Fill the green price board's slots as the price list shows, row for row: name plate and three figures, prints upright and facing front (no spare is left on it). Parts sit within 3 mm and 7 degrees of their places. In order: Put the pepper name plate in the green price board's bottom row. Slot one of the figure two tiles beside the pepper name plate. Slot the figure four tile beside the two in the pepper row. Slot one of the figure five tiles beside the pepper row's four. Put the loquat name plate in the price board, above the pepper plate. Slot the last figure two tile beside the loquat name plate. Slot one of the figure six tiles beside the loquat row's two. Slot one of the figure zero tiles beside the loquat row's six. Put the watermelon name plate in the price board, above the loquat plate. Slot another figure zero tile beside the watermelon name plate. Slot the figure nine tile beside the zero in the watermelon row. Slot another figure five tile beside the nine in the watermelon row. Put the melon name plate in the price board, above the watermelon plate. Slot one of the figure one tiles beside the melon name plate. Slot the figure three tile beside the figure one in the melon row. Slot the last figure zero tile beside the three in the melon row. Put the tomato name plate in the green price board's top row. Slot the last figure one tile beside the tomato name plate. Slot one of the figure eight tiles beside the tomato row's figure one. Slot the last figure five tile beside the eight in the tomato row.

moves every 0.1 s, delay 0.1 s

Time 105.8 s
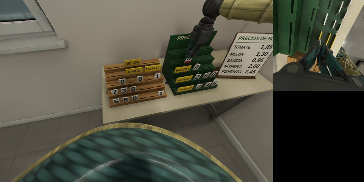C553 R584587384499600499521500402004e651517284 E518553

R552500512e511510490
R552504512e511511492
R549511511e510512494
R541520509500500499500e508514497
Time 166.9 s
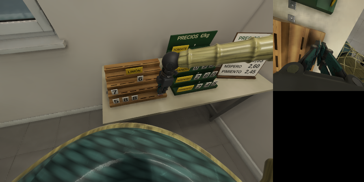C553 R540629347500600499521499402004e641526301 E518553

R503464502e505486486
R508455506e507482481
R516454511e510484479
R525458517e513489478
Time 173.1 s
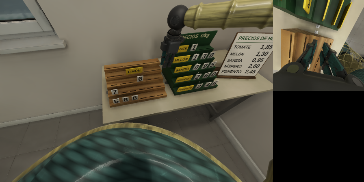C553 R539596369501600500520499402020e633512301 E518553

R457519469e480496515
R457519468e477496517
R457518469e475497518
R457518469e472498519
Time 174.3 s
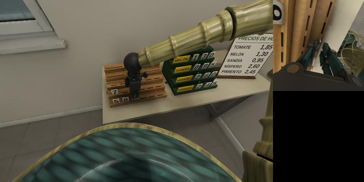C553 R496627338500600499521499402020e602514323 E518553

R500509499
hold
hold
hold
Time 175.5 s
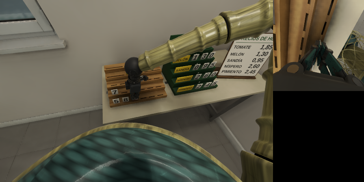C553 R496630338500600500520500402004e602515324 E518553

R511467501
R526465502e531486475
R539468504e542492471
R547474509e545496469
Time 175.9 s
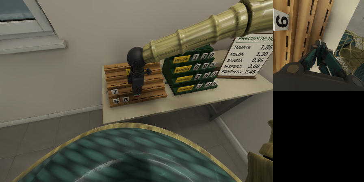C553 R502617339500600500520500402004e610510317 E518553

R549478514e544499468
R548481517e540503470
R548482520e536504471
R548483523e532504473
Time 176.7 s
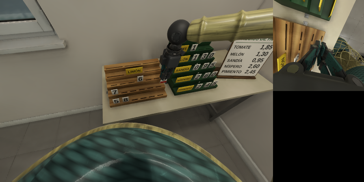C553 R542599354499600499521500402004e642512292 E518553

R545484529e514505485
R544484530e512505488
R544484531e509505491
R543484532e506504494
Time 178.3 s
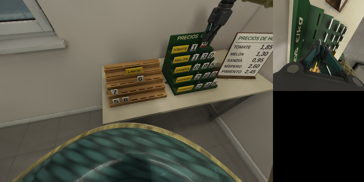C553 R612575411499600499521499402004e644521296 E518553

R505518510
R501514504
R499508501
hold
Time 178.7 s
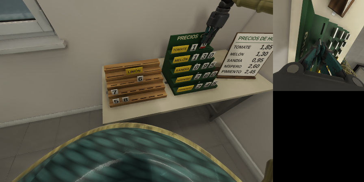C553 R615582417500600499521499402004e642525300 E518553

hold
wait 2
R499501500500501500500
R500504500
R500508500
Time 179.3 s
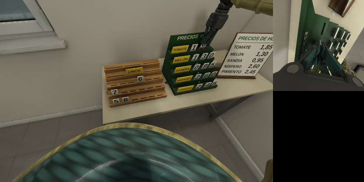C553 R615583417500600500520500402004e642525300 E518553

R500511500
R499511499
R499507499
hold
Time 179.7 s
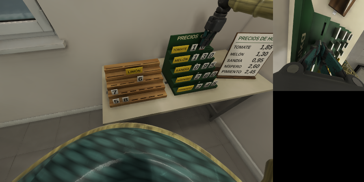C553 R615587417500600499520499402004e643526300 E518553

hold
R500500500500500500514
hold
hold
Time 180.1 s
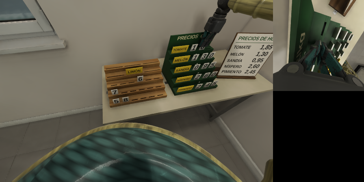C553 R615588417500600500520500402007e643526300 E518553

hold
R499497500
R499492500
R499484500e498497500
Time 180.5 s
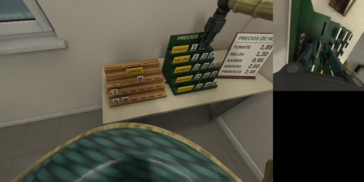C553 R615587417500600500520500402020e643526299 E518553

R498475500e497494500
R492473496
R481477489
R469487482
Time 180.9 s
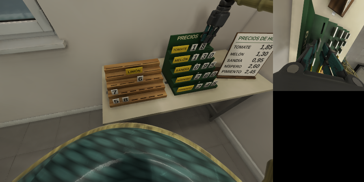C553 R614578416500600500520500402020e642523299 E518553

R461497478e503492491
R456506475e504495492
R454511474e502495494
R453512473e501495496
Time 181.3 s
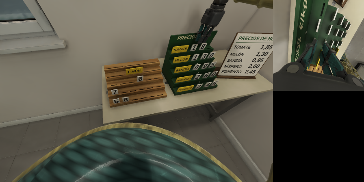C553 R599576408501600500520500402020e643519295 E518553

R453513473e499496498
R454513474e498496500
R454514474e496496502
R454513474e494495503
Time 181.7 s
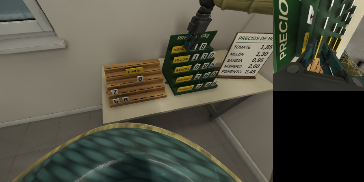C553 R579582396501600500520500402020e643516294 E518553

R454513473e492496505
R453513473
R453514474
R454514474e488496510
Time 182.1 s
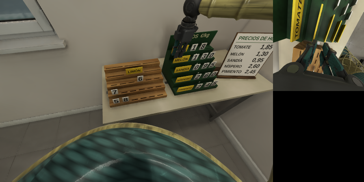C553 R559587385501600500520500402020e639513296 E518553

R453513474e487497512
R454513474499499501500
R454513474
R454513473500500501500e480495514
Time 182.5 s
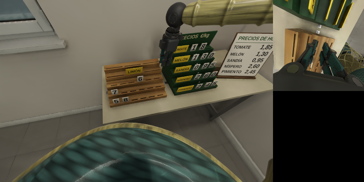C553 R539594373501600500520500402020e632511301 E518553

R453513473e478497516
R454513474
R454513474
R454513474e470496518
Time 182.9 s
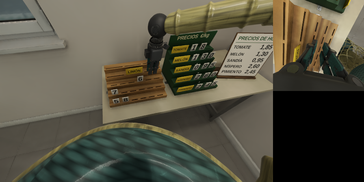C553 R519599362500600500520500402020e622508308 E518553

R454513474e469498519
R454514474e466498518
R454513474e463497517
R454513474
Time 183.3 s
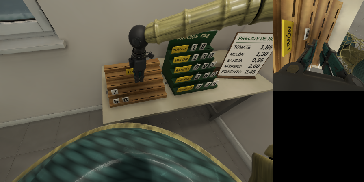C553 R500605351500600500520500402020e607506316 E518553

R455514474
R455516475e458501517
R455519475
R461524478499500501500
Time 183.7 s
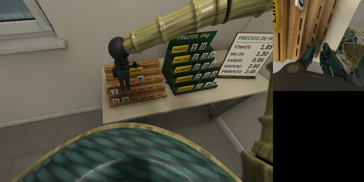C553 R480611339500600500520500402020e589504323 E518553

R471531483e466511515
R483533490e476515513
R493530496e486514510
R499523499e493511507
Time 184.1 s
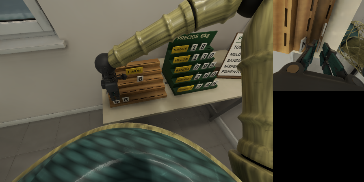C553 R467624332500600499520499402020e573509329 E518553

R500515500e496507505
R500508501
R500504501
hold
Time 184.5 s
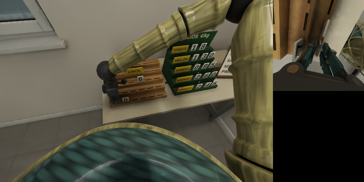C553 R467631332500600499520499402020e571512332 E518553

hold
hold
R500499499500500500480
hold
R500500500
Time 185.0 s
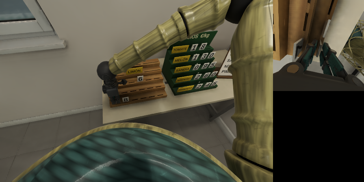C553 R467632332500600499520499402018e571512332 E518553

hold
hold
hold
R500497500
R500493500
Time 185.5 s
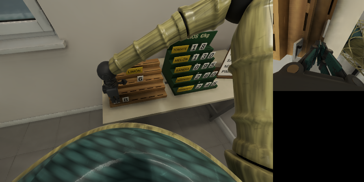C553 R467631332500600499520499402004e571512332 E518553

R500484500
R501473500e510489492
R504461502e516484488
R509453505e522482485
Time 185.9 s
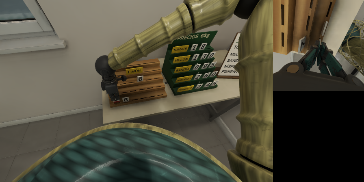C553 R467622332500600499520499402004e573509329 E518553

R517452509e530484483
R527456514e537487482
R536463519e541492482
R541471523e543496482
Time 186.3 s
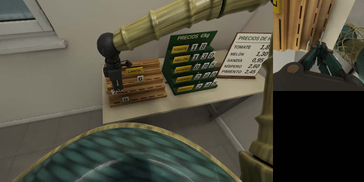C553 R476603337499600499520500402004e586502322 E518553

R545478525e544501483
R548482526e543504483
R548484526e540505482
R548485526e537505482
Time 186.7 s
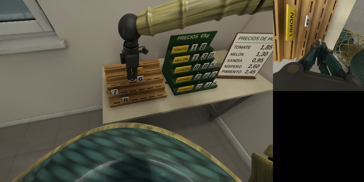C553 R496593347499600499520499402004e605502314 E518553

R548486527e535506482
R549487527e533507482
R549488527e530507482
R549487527e528507483
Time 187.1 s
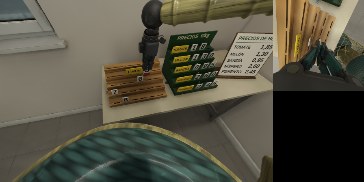C553 R516587359499600499520499402004e621505306 E518553

R548487526e526508484
R548488526e523507484
R549488527e520507486
R549488527e519507487
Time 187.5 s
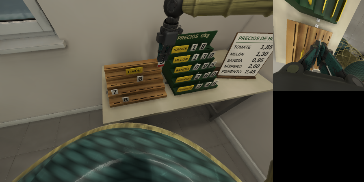C553 R537581370499600499520499402004e632508299 E518553

R548488527e516507489
R548489527e514507490
R548489527e512507492
R549489527e510506493
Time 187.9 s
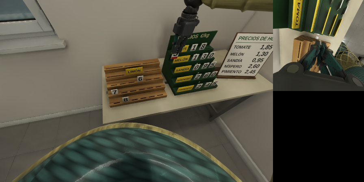C553 R559576382499600499520499402004e640512294 E518553

R549489527e508506495
R548489527e507506496
R548489527e505506499
R548490527e503506501
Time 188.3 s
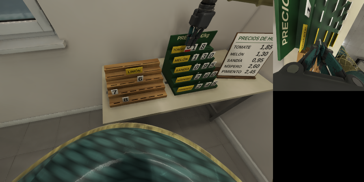C553 R580571393499600499520499402004e644515291 E518553

R549491527e501506503
R549491528e499505505
R548491528e497505507
R548492528e495506509
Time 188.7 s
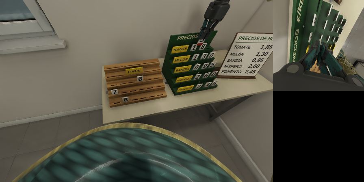C553 R601567405498600499520499402004e645518292 E518553

R548498527e494508512
R548504527e494511514
R542514524e495514514
R530526518e498515511
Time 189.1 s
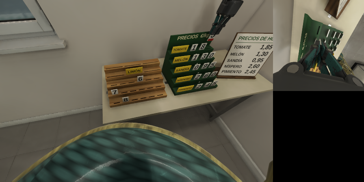C553 R622567416498600499520499402004e643521297 E518553

R518531511501500498500e502516507
R507529506
R501523502
R499515501
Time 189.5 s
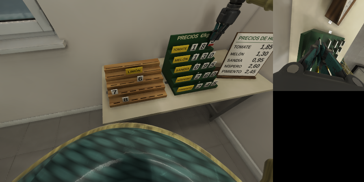C553 R629579420500600499520499402004e643528301 E518553

R499508500
R499503500
hold
hold
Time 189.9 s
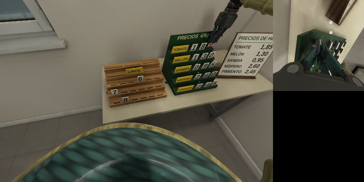C553 R629582420500600499520499402004e644529301 E518553

hold
R499500500500499500500
R499503500
R499507500
R499510499
R500511499
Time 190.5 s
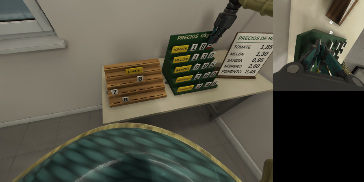C553 R629584420500600499521499402004e644530301 E518553

R500507500
hold
hold
hold
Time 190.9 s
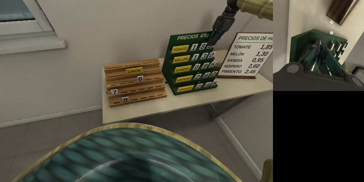C553 R629587420500600499521499402004e644531301 E518553

R500500500500500500514
hold
hold
hold
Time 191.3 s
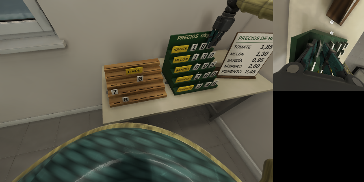C553 R629587420500600499521499402020e644531301 E518553

R499497499
R499493500
R499486499e499497501
R499478498e499495500
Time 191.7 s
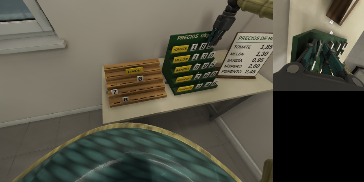C553 R629585420500600499521499402020e644530301 E518553

R502471492
R504467481
R506470468
R508477459e523488464
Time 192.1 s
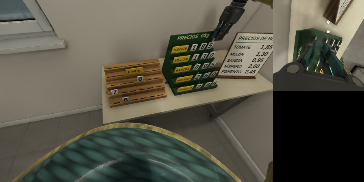C553 R631572412500600500521500402020e648524293 E518553

R509485456e526495462
R509490459499500501500
R507493465
R505495471
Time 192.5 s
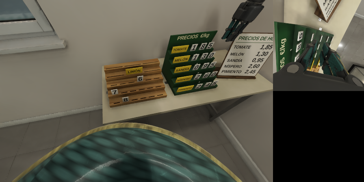C553 R634567397500600500521500402020e656522281 E518553

R503497479
R502499486
R501499493
hold
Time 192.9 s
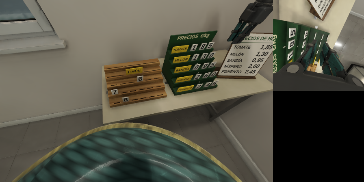C553 R636566389499600500521500402020e660521272 E518553

hold
hold
hold
hold
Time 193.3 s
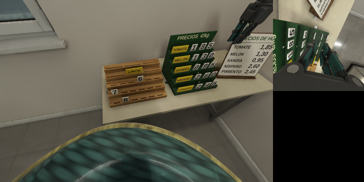C553 R636566388499600499521499402020e661521271 E518553

hold
hold
hold
hold
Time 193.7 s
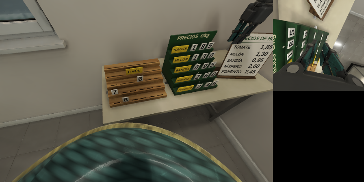C553 R636566388499600499521499402020e660521271 E518553

hold
hold
hold
hold
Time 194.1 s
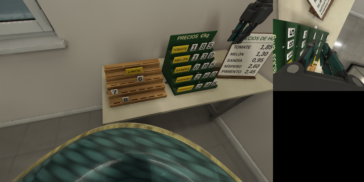C553 R636566388499600499521499402020e660521271 E518553

done
